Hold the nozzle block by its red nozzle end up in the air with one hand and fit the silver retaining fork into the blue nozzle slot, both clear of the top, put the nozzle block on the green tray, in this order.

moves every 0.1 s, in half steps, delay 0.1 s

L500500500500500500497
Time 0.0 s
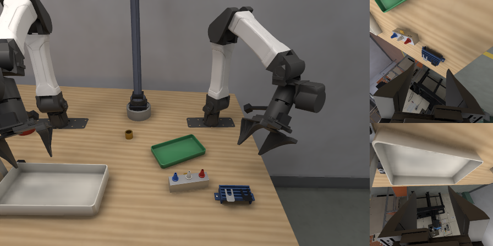C536 R413605353535578449587493548075 L557607374463576447589545501075

R508500500500498500500 L502502494501500496500
R520500502498494501500 L502502484504500493492
R541502503498484501500 L504504464506502485500
R565504504495476503497 L508508442509502476488
R591506507495468505500 L510512420514504466500
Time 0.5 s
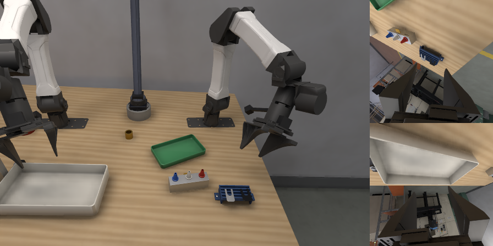C536 R418605354538578450584494554073 L557607370468580450592538502054

R612504507493462504500 L512514406518504459492
R625504507493456504500 L510514401518504457500
R629504508490454506500 L506514412517504461497
R626506509490454506500 L504512437514502473500
R626506509492456506496 L504508457509502482500
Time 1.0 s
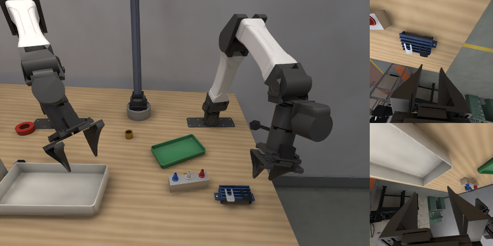C536 R446606356550577460561501580072 L560610348495592462600507502041

R626506509492456506500 L501506475507502490500
R628506510492454506500
R626508511492454506500
R630508512492454506500
R629508516492454506500
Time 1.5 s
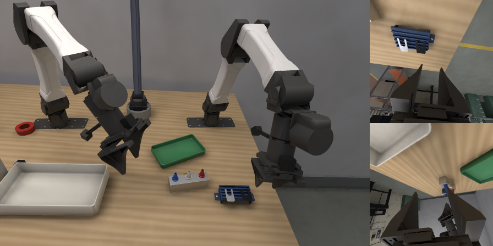C536 R477607357559577476527510596068 L561611344500594466600500502041

R626510517494454507496
R620512518494456507500
R618516517494458507500
R608522516496466505500
R598528513496474505500
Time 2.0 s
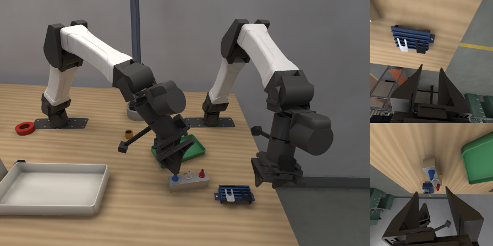C536 R508609360562578492491517598064 L560611344500594466600500502041

R578534510499484504500
R562536507501490504500
R543534508
R527526506
R515516506
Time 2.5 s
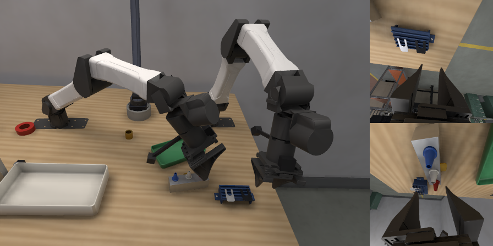C536 R524615362562579498480518596064 L561611344500594466600500502041

hold
R501506502
hold
hold
R501512502
R506516502502500501496
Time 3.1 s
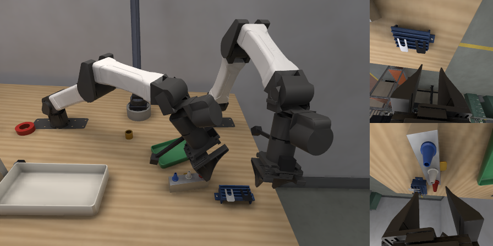C536 R526616362562579498480518596064 L561611344500594466600500502041

R508526502504500499500
R512536503505500497493
R512542508505500497500
R507544504502500499496
R504536501502500499500
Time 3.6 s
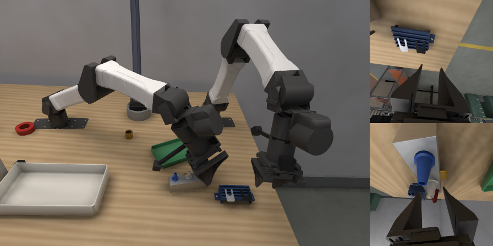C536 R528623363563578500481515597049 L561611344500594466600500502041

R502522501
R505506504
hold
R502498499499500498460
R502496499499500498460
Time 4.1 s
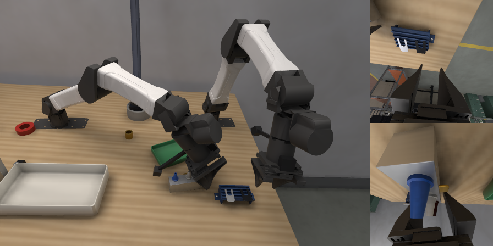C536 R528627363563578501480515597038 L561611344500594466600500502041

R501500496498502499490
R502500499500500500490
R501498496501500498490
R504498501499500498500
hold
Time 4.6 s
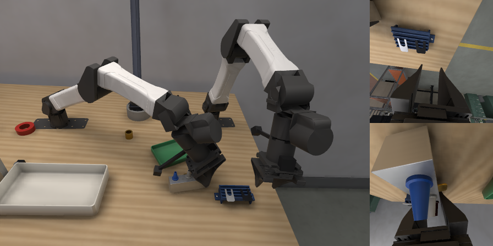C536 R528627363563578501481514597032 L561611344500594466600500502041

hold
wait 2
R505480495497500497500 L492504498
R509460492496500493500 L484506498
R509430484493502488500 L470510496
R511406482493502481500 L457518496
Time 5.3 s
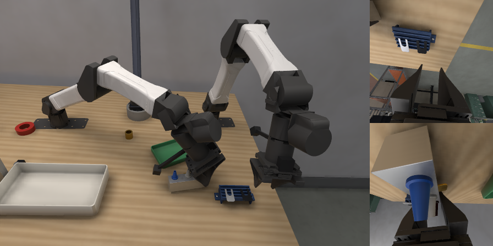C536 R527626362563578501481515597032 L559611343500594466600500502041

R504388478500508479500 L445524497
R498382477509516477500 L438524497
R496386476522526475500 L439520495
R497400482532534474500 L447518495
R498416487542538477500 L462512495
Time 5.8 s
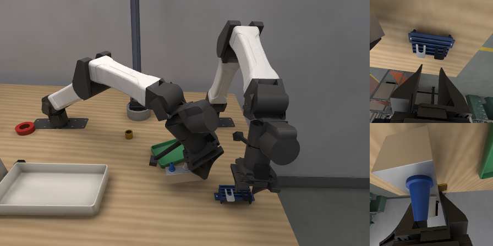C536 R525614360568574501492505600032 L546616342500594466600500501041

R496424491548538478500 L473510499
R496428493549538481500
R494430492551538481500
R494428492551536481500
R494424492551534481500
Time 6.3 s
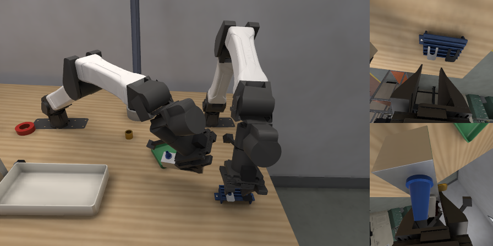C536 R521606358575566507525463589032 L541618342500594466600501502041

R493422494553534482500
R493422494555532482500 L498506501
R493424496557532483500
R490426497557530483500
R488426499559528483500
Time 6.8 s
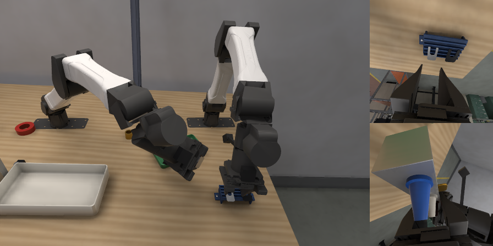C536 R518598356581557511544427552032 L541618342500594466600501501041

R488426499559526483500
R488424497560526486500
R486424498562524486500
R486422498562522486500
R484422499560520486500
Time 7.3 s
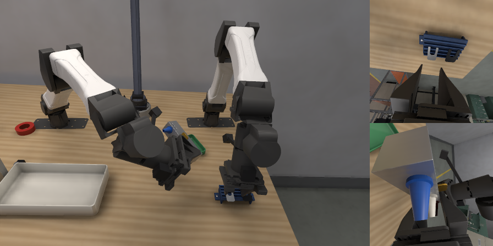C536 R515592354587547515548412497032 L541618342500594466600501501041

R485424500553516488500
R487428501547512488500
R491436504534508489500
R490442506522504488500
hold
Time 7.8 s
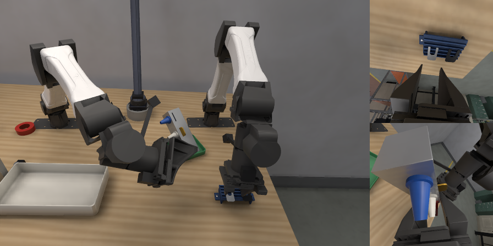C536 R512585352591538518542423452032 L541618342500594466600501501041

hold
R498452508499494489500
hold
hold
L500510500501496498500
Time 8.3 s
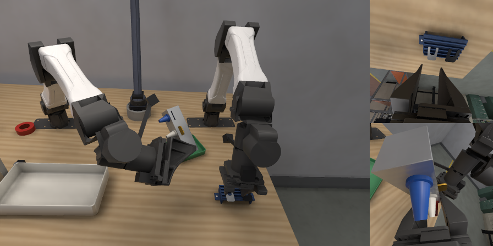C536 R512584352591537519541426447032 L541618342500594466600501501041

L498516499501494498500
L499522498501492498500
L497526497500490500495
L498528499
L498526499502496501500
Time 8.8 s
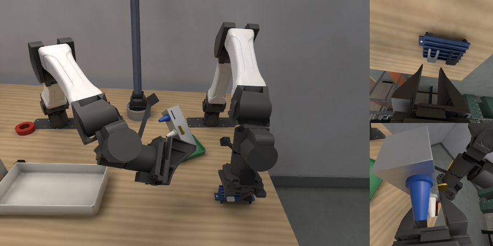C536 R512584352591537519541426447032 L540621341503594465600500507036

L498520499
L500516500501498498492
L499508502
L499502502500500500500
hold
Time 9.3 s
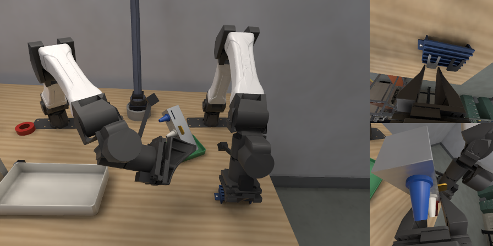C536 R512584352591537519541426447032 L540625341504594466600499509028

L498500499502500501472
hold
L498498499500500500500
L498500499
hold
L500500500
hold
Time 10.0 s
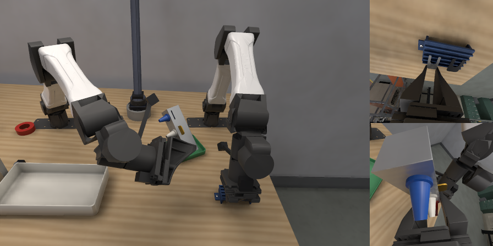C536 R512584352591537519541426447032 L540625341503594466600500509021

hold
L498494499
L498484501
L494468500
L487452501497500503500
L479436500490502507500
L475422501484502514500
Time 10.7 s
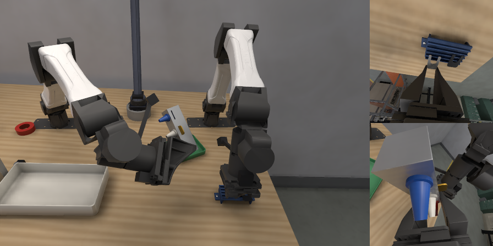C536 R512584352591537519541426447032 L539619342502594466600501509021

L470418502475502522500
L465416500468502532500
L465418500462504539500
L469420499459504542500
L468422501458504544500
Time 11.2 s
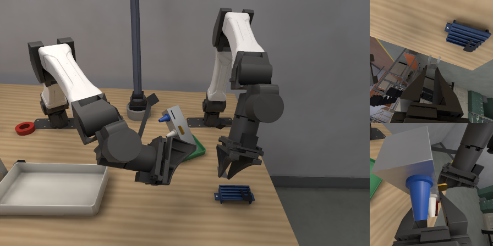C536 R512584352591537519541426447032 L531599342480580444596526503021

L466420501458504546500
R493456504 L466418501458504544500
R487456501 L468418501456504544500
R486458498 L471418500456504544500
R492458498 L471418500458504546500
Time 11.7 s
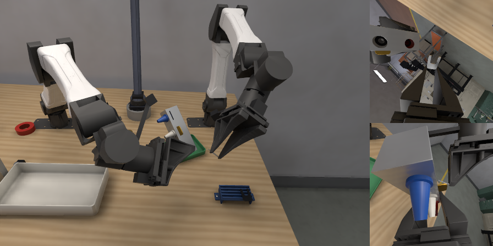C536 R510584351591537519541425448032 L523580342453543423580558484021

R505456497 L472420502458504544500
R517454499 L471420506459504542500
R524458496 L473424507459504540500
R529462500 L477428508462502537500
R527466506 L475446514468504532500
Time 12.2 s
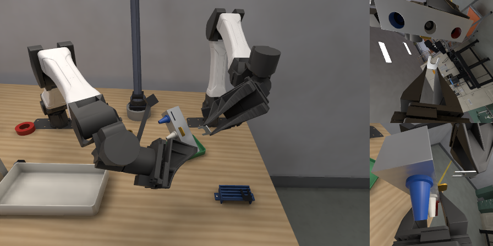C536 R513583349591536519541425448032 L517561342444495417555573459021

R521466508 L472466517474504526500
L474492518484504518500
R504462507 L480508519491502510500
L485512515
L488512511
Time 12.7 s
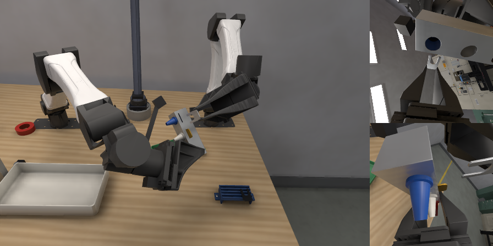C536 R516583349591536519541425448032 L511556346445472421541573446021

L494506507
hold
hold
L496498507501500502500
L495498511505502505500
L494500515509502507500
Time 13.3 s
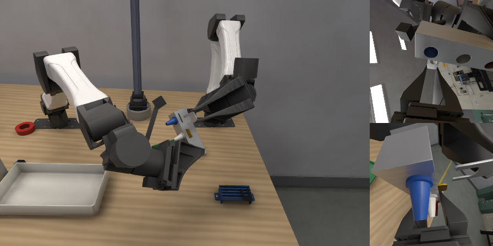C536 R516583349591536519541425448032 L510557347445473421541574446021

L492502514509502505500
L492504512507502504500
L494504507
hold
hold
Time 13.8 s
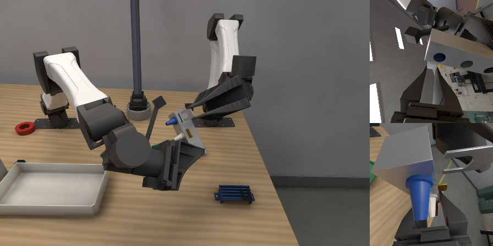C536 R516583349591536519541425448032 L509557349445475420537578450021

L499502502
hold
L497500503500500500500
L495502505
R502460507 L492506506
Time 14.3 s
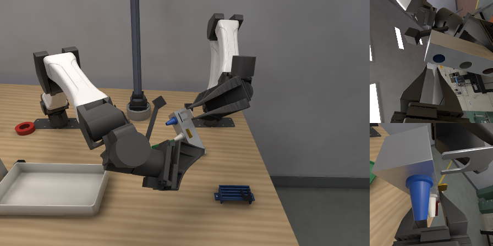C536 R516583349591536519541425448032 L509557350445475420537578450021

R502458507 L492510506502502499500
R502456507 L492510506502504499500
R501454504497498489500 L492510506
R501454504497498489500 L491512504504504499500
L491512504
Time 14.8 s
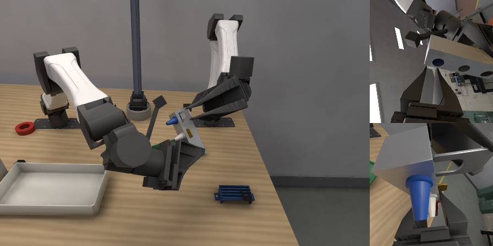C536 R516583348591536519541425448032 L508558350445475420537578450021

L491510504
L493514502
L496520501505502497500
L499524498505500497500
L499524498505500495500
R500452506 L496526501504502493500
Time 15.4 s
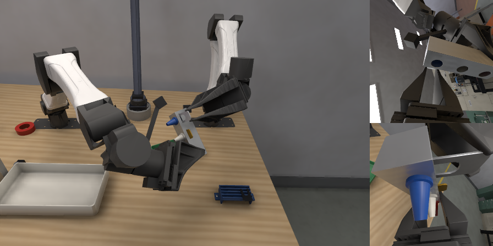C536 R517583348591537518541425448032 L508559350445475420538578450021

R500448506 L490528506502504492500
R502444509498496487500 L485526510500506492500
R502440509 L484522512500506494500
R502440509 L484524514504508495500
R502438507498498487500 L479528517
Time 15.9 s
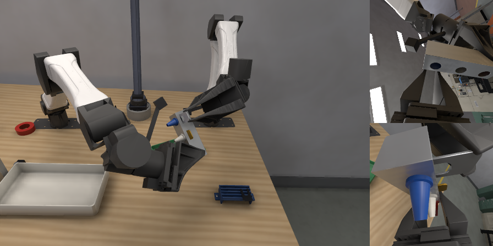C536 R516584348591537518541425447032 L506560351443474422541573446021

R502434507498498485500 L478532519507510498500
R499434502 L476536520509512496500
L474536520511514497500
hold
hold
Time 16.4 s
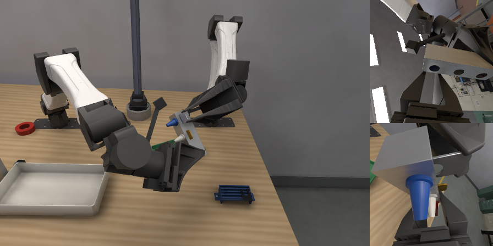C536 R516584348591537519541425447032 L505562353443474422542573446021

L482526513
R501434504 L482524512509512496510
R502444507497498489500 L491514508504506499500
R502456509496496491500 L499502502502502501514
R499456510 L502498499500500500500
L498498499
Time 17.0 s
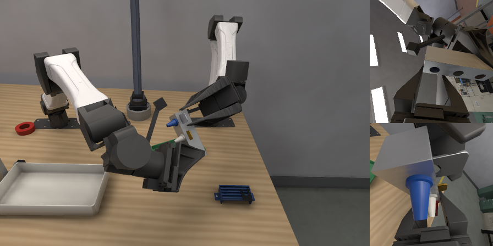C536 R517584348591537519541426447032 L506562353444474422542573446035

R500456508499496489500 L499498498503506497500
L502494494506510493500
L503488488510514488500
R501456511 L504484485513518485500
R501456511 L504486487512518487500
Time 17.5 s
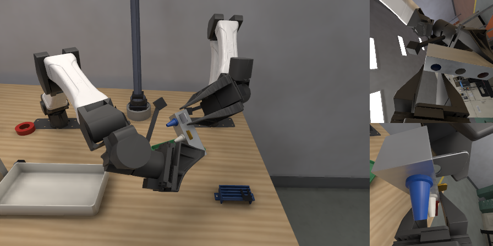C536 R517584348591537519541425448032 L506561352438479424542573446035

L505492491511514491500
hold
L503498497
hold
L501498498500500500480
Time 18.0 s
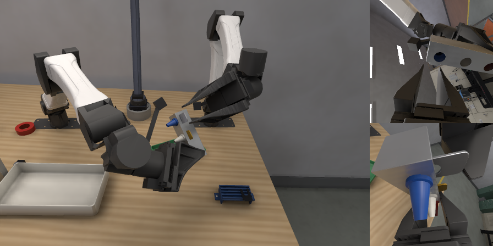C536 R517584348591537519541425448032 L507559350430489429542574447035

hold
hold
hold
L501498498500500500485
L501500498
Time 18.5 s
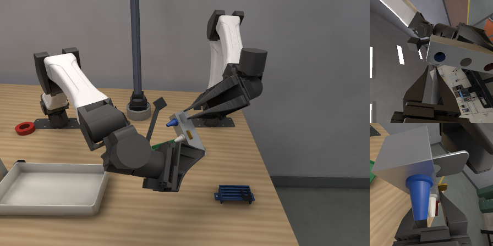C536 R517584348591537519541425448032 L507559350430489429542574447015

L502504501
R500448506 L493516510504504499500
R499438504498498487500 L486530519509508498500
R501430504498498485500 L481538524513512499500
R501426502500500485500 L476546526516514501500
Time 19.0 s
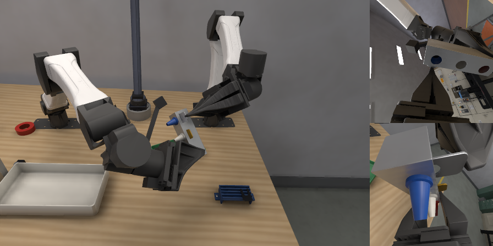C536 R516583348591537518541425448032 L506561351429490430541574447000

R500418500501502484500 L470554533521520500500
R501408496499502481500 L464564540525524499500
R502400494499504481500 L463568543527526499500
R500394494 L460570547529528500500
R499394496500504479500 L464566546529528500500
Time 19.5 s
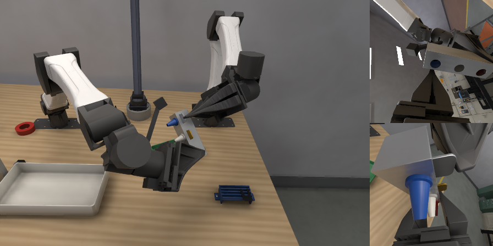C536 R516583347591537517540426447032 L505563352428491431541575448000

L464566546
R500392494
R499390496 L462564545
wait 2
R501404498497500480500 L472548534523522500500
R501418504497498482500 L481532522516514501500
